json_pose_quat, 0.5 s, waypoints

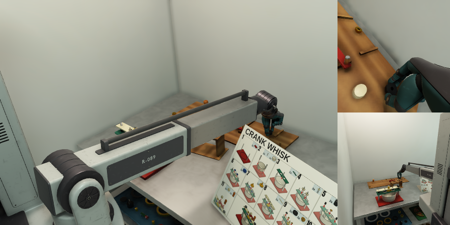R 922 177 892, 0 0 -100, 89 45 0, 22, tips 15 27 122, 23 63 123, 6 65 123, -8 29 69, -16 30 60. Base. Camera -40 -710 1701, 42 78 -47, 84 -52 -11
{"arm": {"position": [0.922, 0.177, 0.892], "rotation": [0.001, 0.522, 0.853, -0.002], "gripper": 0.022, "thumb": [0.015, 0.027, 0.122], "index": [0.023, 0.063, 0.123], "middle": [0.006, 0.065, 0.123], "ring": [-0.008, 0.029, 0.069], "little": [-0.016, 0.030, 0.060]}, "base": [0.000, 0.000, 0.000]}

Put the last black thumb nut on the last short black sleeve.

{"arm": {"position": [0.867, 0.212, 0.947], "rotation": [0.001, 0.451, 0.892, 0.000], "gripper": 0.007, "thumb": [0.016, 0.041, 0.118], "index": [0.022, 0.057, 0.122], "middle": [0.006, 0.059, 0.121], "ring": [-0.008, 0.029, 0.064], "little": [-0.016, 0.031, 0.058]}}
